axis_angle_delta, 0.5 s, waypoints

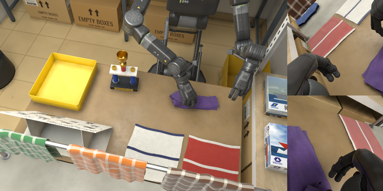R 582 31 46, 0 0 -100, 74 67 1, 21, tips 15 29 124, 24 65 125, 7 65 125, -10 40 66, -21 39 60. L 547 242 127, 0 0 -100, -96 28 0, 44, tips 15 -17 125, 24 -76 125, 6 -76 125, -10 -40 66, -21 -39 59. Base. Camera 1293 -111 1173, -53 -7 -84, -14 99 1

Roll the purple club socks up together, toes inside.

right position: 0.2 0.1 2.2; rotation: 0.66 -0.75 -0.01 6.3; gripper: 2.1; thumb: 0.0 -0.1 0.0; index: 0.0 0.0 0.0; middle: 0.0 0.1 0.0; ring: 0.0 0.1 0.0; little: 0.0 0.0 0.0
left position: 0.0 0.0 0.0; rotation: 0.39 -0.48 0.79 0.1; gripper: 4.5; thumb: 0.0 0.0 0.0; index: 0.0 0.0 0.0; middle: 0.0 0.0 0.0; ring: 0.0 0.0 0.0; little: 0.0 0.0 0.0
base: 0.0 0.0 0.0
